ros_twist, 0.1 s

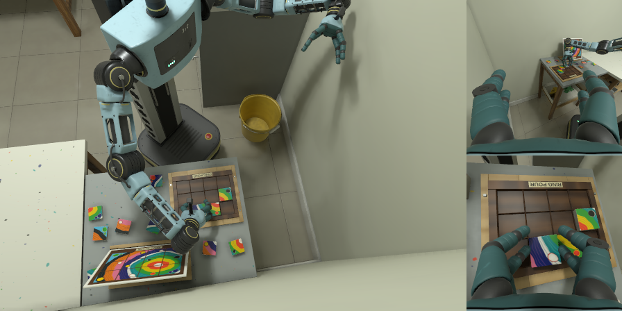R 466 -344 828, -27 57 -78, 78 60 17, 41, tips 19 -29 131, 19 29 131, -19 31 131, -19 -30 131. L 522 314 1130, 30 -93 -23, -94 -33 9, 112, tips 19 66 131, 19 -66 131, -19 -66 131, -19 66 131. Base. Camera 652 -490 1939, -17 33 -93, 80 59 6

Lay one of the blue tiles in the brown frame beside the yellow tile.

right_twist: {linear: {x: 0.005, y: -0.005, z: -0.012}, angular: {x: 0.00, y: 0.00, z: 0.00}}
right_gripper: {position: 0.041}
right_thumb: {thumb_x: 0.000, thumb_y: 0.000, thumb_z: 0.000}
right_index: {index_x: 0.000, index_y: 0.000, index_z: 0.000}
right_middle: {middle_x: 0.000, middle_y: -0.011, middle_z: -0.010}
right_ring: {ring_x: 0.000, ring_y: 0.000, ring_z: -0.010}
left_twist: {linear: {x: 0.000, y: 0.000, z: 0.000}, angular: {x: 0.00, y: 0.00, z: 0.00}}
left_gripper: {position: 0.112}
left_thumb: {thumb_x: 0.000, thumb_y: 0.000, thumb_z: 0.000}
left_index: {index_x: 0.000, index_y: 0.000, index_z: 0.000}
left_middle: {middle_x: 0.000, middle_y: 0.000, middle_z: 0.000}
left_ring: {ring_x: 0.000, ring_y: 0.000, ring_z: 0.000}
cmd_vel: {linear: {x: 0.000, y: 0.000}, angular: {z: 0.00}}
